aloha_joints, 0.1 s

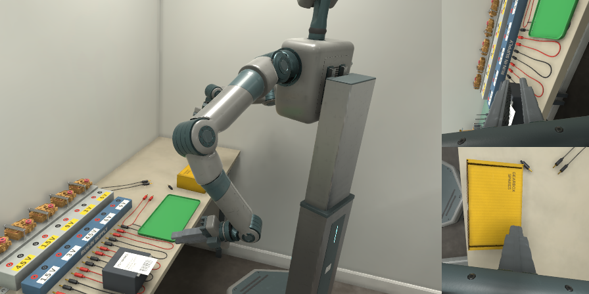R joints 55 10 -75 93 54 -84 -32, 555 100 190, 8 23 -97, 94 30 15, 0. L joints -23 73 -91 101 -66 -100 100, 97 621 114, 82 42 -39, -12 -54 -83, 17. Torso joints 934. Base. Camera -668 1284 860, 62 -69 -38, -72 -69 7
[-0.393, 1.269, -1.586, 1.758, -1.159, -1.744, 1.752, 0.14, 0.956, 0.171, -1.309, 1.629, 0.938, -1.474, -0.566, 0.00, 0.934, 0.000, 0.000, 0.000]

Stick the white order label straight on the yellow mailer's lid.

[-0.462, 1.214, -1.591, 1.554, -1.123, -1.829, 1.746, 0.16, 0.956, 0.171, -1.309, 1.630, 0.937, -1.474, -0.566, 0.00, 0.934, 0.000, 0.000, 0.000]
